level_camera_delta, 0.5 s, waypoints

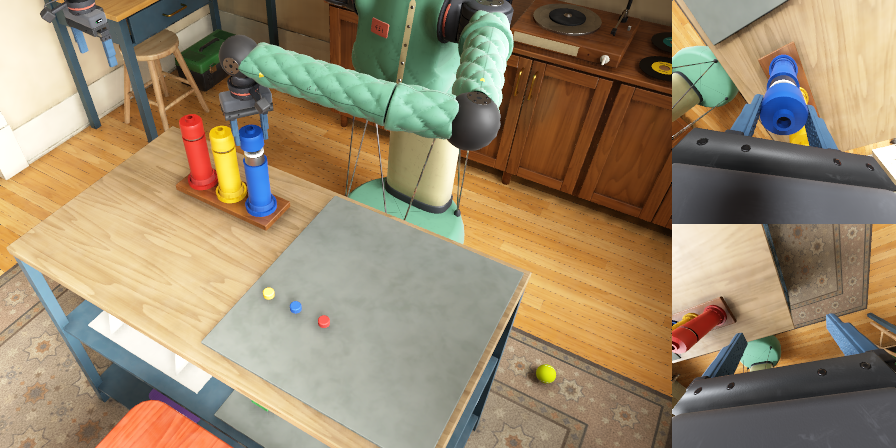R -623 753 1377, 0 100 0, -80 0 60, 110. L -210 832 1125, 0 100 0, -94 0 -35, 56. Base. Camera 1080, -1 71 71, 100 1 0

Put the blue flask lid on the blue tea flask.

R500500500500500500500 L500501500500433500488 B500500500
